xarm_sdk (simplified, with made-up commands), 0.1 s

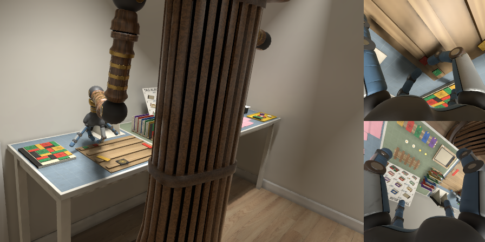R 534 -401 1247, 0 0 -100, 0 100 0, 195, tips 0 -110 179, 109 0 179, 0 109 179, -109 0 179. L 527 204 837, 0 -1 -100, -96 -29 0, 29, tips 0 24 163, 146 0 157, 0 -24 163, -146 0 157. Base. Camera -936 681 1470, 77 -56 -29, -56 -82 11
right.set_servo_cartesian([533.9, -401.0, 1246.7, 179.9, -0.1, -180.0])
right.set_gripper_position(850)
right.move_thumb(0.0, -109.6, 178.9)
right.move_index(109.4, 0.0, 179.0)
right.move_middle(0.0, 109.4, 179.0)
right.move_ring(-109.4, 0.0, 179.0)
left.set_servo_cartesian([527.1, 204.0, 837.1, -180.0, -0.6, -73.1])
left.set_gripper_position(125)
left.move_thumb(0.0, 24.1, 163.0)
left.move_index(145.9, 0.0, 157.5)
left.move_middle(-0.2, -24.2, 163.1)
left.move_ring(-146.0, 0.0, 157.5)
base.move(0.0, 0.0, 0.0)

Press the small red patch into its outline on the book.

right.set_servo_cartesian([534.1, -401.7, 1246.4, 180.0, -0.1, -180.0])
left.set_servo_cartesian([527.4, 203.7, 827.0, -179.9, -0.7, -73.1])
left.set_gripper_position(124)
left.move_thumb(0.0, 23.3, 163.2)
left.move_index(145.2, 0.0, 158.1)
left.move_middle(-0.2, -24.3, 163.1)
left.move_ring(-146.3, 0.0, 157.8)
base.move(0.1, -0.1, 0.0)
